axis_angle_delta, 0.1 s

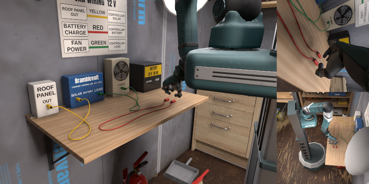R 305 -291 43, -10 -46 -88, 95 -31 5, 14, tips 18 27 106, 17 67 107, 6 44 74. Base. Camera 32 614 322, 44 -85 -27, -89 -46 1

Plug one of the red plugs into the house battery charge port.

position: 0.0 -0.5 -0.5; rotation: 0.04 -0.04 -1.00 0.5; gripper: 1.4; thumb: 0.0 -0.1 0.0; index: 0.0 0.0 0.0; middle: 0.0 0.0 0.0
base: 0.0 0.0 0.0
